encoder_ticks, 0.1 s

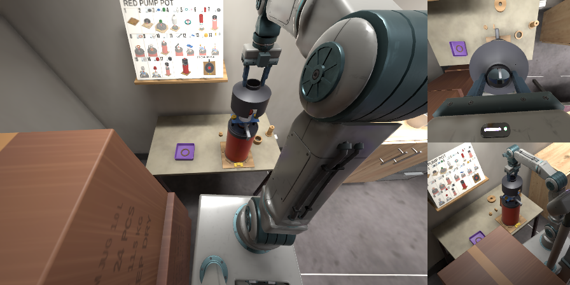R joints 1 7 4 89 0 84 -3, 497 22 1209, -1 0 -100, 10 -99 0, 58. Torso joints 510. Base. Head 2 54. Camera -4 153 1512, 58 2 -81, 4 -100 0
2059,2133,2096,3057,2044,3006,2018,58,510,0,0,2048,2073,2666

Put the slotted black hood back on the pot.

2059,2135,2096,3107,2044,2954,2018,46,510,0,0,2048,2072,2666
